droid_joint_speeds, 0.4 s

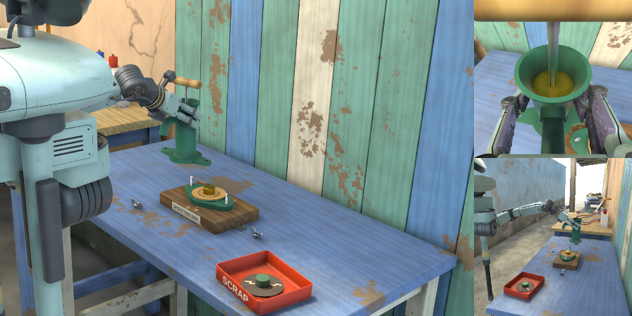R joints -100 91 73 118 -67 -56 142, 737 326 222, 82 18 -54, 22 -98 0, 57. Torso joints 601. Base. Camera -288 -1020 727, 63 70 -34, 75 -66 4

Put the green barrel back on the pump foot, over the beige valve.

[-0.04, -0.02, -0.07, 0.40, -0.12, 0.03, 0.02, 0.60, 0.003, 0.000, 0.000, 0.000]
